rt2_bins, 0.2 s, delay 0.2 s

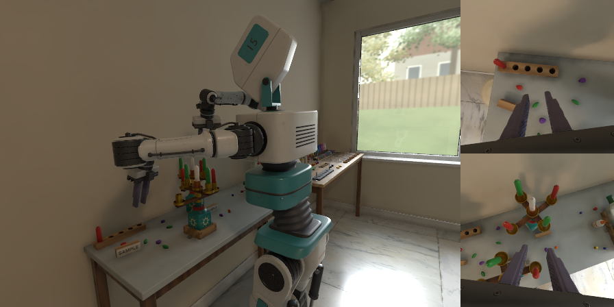R 445 2 365, 28 -13 -95, -43 -90 0, 41. L 539 322 171, 29 8 -95, 26 -97 0, 33. Base. Camera -404 815 528, 64 -75 -16, -77 -64 -4

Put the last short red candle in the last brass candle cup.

0 130 104 125 128 128 128 174 145 155 120 128 128 146 184 128 128 128
